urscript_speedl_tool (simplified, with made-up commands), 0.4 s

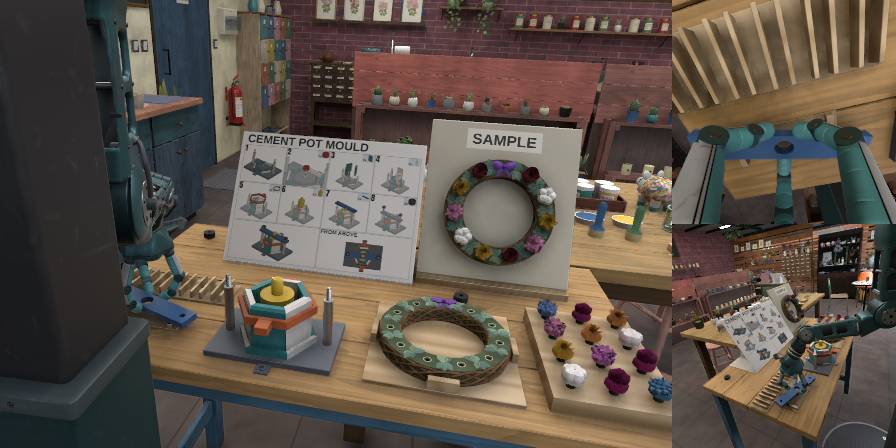R -336 485 813, 0 100 0, 56 -1 -83, 36, tips 0 -22 148, 17 10 148, -32 18 153. Base. Camera 520, 1 37 93, 100 -4 0

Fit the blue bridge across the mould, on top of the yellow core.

speedl(in_tool([0.010, 0.012, -0.168, 0.00, 0.00, 0.00]), a=5)
rq_move(215)
set_thumb([0.000, -0.039, 0.019])
set_index([0.046, 0.028, 0.034])
set_middle([-0.045, 0.027, 0.031])
set_base([0.000, 0.000, 0.000])
